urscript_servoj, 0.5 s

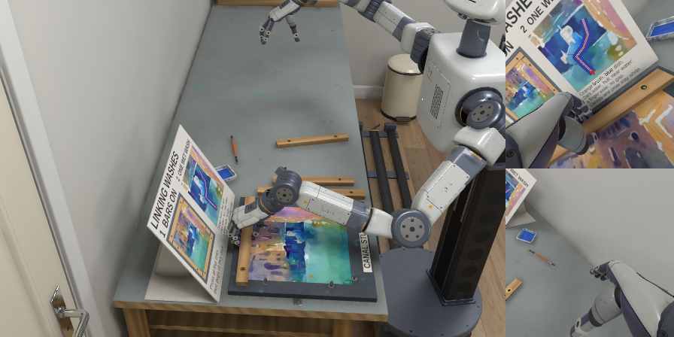R joints 94 79 -66 105 -98 83 -155, 517 -422 1141, 0 0 -100, 100 0 0, 96, tips 15 -12 123, 21 106 124, 4 106 125, -13 107 122, -28 104 102. L joints 46 26 -32 76 34 -69 11, 700 228 855, 2 1 -100, -98 19 -2, 24, tips 15 -29 124, 20 -67 125, 4 -67 125, -13 -67 121, -28 -64 109. Torso joints 677. Base. Camera 788 1311 1934, -8 -79 -61, -99 10 -1
servoj([1.6339, 1.3737, -1.1507, 1.8315, -1.7150, 1.4519, -2.6987]) # right
rq_move(0) # right
set_thumb([0.015, -0.012, 0.123]) # right
set_index([0.021, 0.106, 0.124]) # right
set_middle([0.004, 0.106, 0.125]) # right
set_ring([-0.013, 0.107, 0.122]) # right
set_little([-0.028, 0.104, 0.102]) # right
servoj([0.7988, 0.4550, -0.5624, 1.3236, 0.5984, -1.2001, 0.1926]) # left
rq_move(192) # left
set_thumb([0.015, -0.029, 0.124]) # left
set_index([0.020, -0.067, 0.125]) # left
set_middle([0.004, -0.067, 0.125]) # left
set_ring([-0.013, -0.067, 0.121]) # left
set_little([-0.028, -0.064, 0.109]) # left
set_torso([0.677])
set_base([0.000, 0.000, 0.0000])

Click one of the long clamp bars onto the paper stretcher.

servoj([1.6330, 1.3622, -1.1531, 1.8201, -1.7194, 1.4535, -2.6998]) # right
servoj([0.8002, 0.4483, -0.5629, 1.3055, 0.5945, -1.1829, 0.1862]) # left
rq_move(232) # left
set_thumb([0.020, -0.068, 0.105]) # left
set_index([0.020, -0.044, 0.117]) # left
set_middle([0.005, -0.055, 0.120]) # left
set_ring([-0.012, -0.062, 0.119]) # left
set_base([0.000, 0.000, -0.0001])
